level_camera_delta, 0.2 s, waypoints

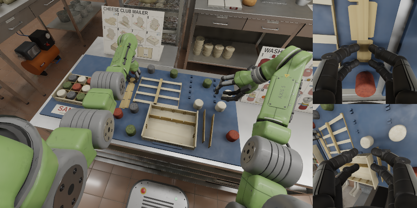R 294 511 407, -45 87 23, 77 50 -40, 24, tips 18 -20 147, 18 20 146, -18 20 146, -18 -20 146. L -154 660 634, -6 100 2, -99 -6 16, 16, tips 18 14 146, 18 -18 147, -18 -19 147, -18 15 147. Base. Head 12 56. Camera 690, 0 83 56, 100 0 0

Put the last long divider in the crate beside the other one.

R500500500500500500499t500500500i500500500m500500500r500501500 L496498501504500517485t500493498i500516494m500515494r500484493 B500500500 E501500
